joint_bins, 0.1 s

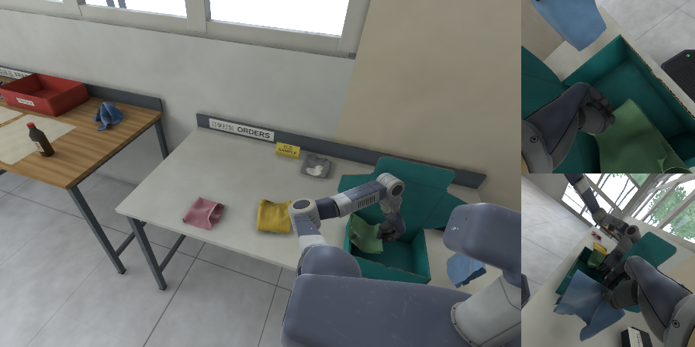R joints 56 62 -47 80 110 -103 -61, 459 -235 230, 2 38 -93, 5 93 38, 1, tips 16 40 122, 21 55 125, 4 55 124, -13 52 122, -28 54 110. L joints 14 72 -70 70 80 -87 -36, 501 13 101, -6 29 -95, -2 96 30, 1, tips 16 -41 123, 21 -58 125, 4 -57 125, -12 -53 122, -28 -55 109. Torso joints 546. Base. Camera -218 264 923, 71 23 -66, 34 -94 4

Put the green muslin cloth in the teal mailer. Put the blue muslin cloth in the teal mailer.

128 127 128 128 127 128 127 0 128 128 128 128 128 128 128 128 128 128 128 128 128 128 128 123 128 127 123 126 129 129 0 128 128 128 128 128 128 128 128 128 128 128 128 128 128 128 128 128 128 128
